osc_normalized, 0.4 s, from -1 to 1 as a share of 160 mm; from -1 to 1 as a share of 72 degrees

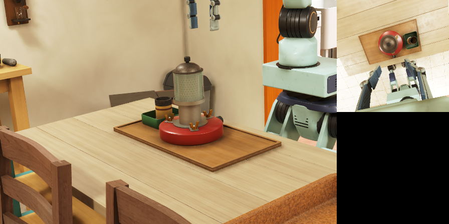R 458 3 338, 1 0 -100, -2 -100 0, 81. Base. Camera 1494 1187 547, -57 -77 -29, -79 61 -7

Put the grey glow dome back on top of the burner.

[-0.225, 0.007, 0.062, 0.000, 0.000, 0.000, -0.30, 0.000, 0.000, 0.000]
